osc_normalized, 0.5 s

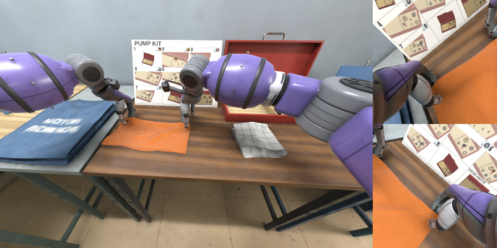R 597 27 822, -26 0 -97, 96 14 -26, 25, tips 15 27 124, 24 67 125, 6 67 125, -10 40 66. L 599 271 824, -26 -1 -97, -96 14 26, 25, tips 15 -27 124, 24 -67 125, 6 -67 126, -10 -41 66. Base. Head 3 41. Camera 212 4 1152, 75 4 -66, 5 -100 0

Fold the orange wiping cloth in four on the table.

[-0.119, 0.085, 0.216, 0.023, -0.020, 0.161, 0.28, 0.000, -0.032, 0.000, -0.002, 0.032, 0.003, 0.000, 0.033, 0.000, 0.000, 0.000, 0.000, -0.096, -0.044, 0.237, -0.019, -0.035, -0.173, 0.29, 0.001, 0.028, -0.003, 0.000, -0.032, 0.000, 0.000, -0.026, -0.006, 0.000, 0.000, 0.000, 0.000, 0.000, 0.000, 0.000, 0.000]
